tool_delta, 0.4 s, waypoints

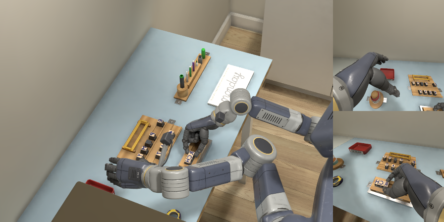R -11 1493 1067, -25 81 -52, -90 0 43, 7, tips 16 31 124, 16 61 125, 7 45 62, -10 43 56, -22 42 51. L -172 1254 861, -6 77 64, 99 13 -6, 96, tips 15 12 123, 21 -106 124, 4 -106 125, -13 -107 122, -28 -104 102. Camera 1545, -5 77 64, 100 6 0

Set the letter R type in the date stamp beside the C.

R506501493500500500508t501495500i500506500m500499505r500500503l500498504 L500500500500500500500
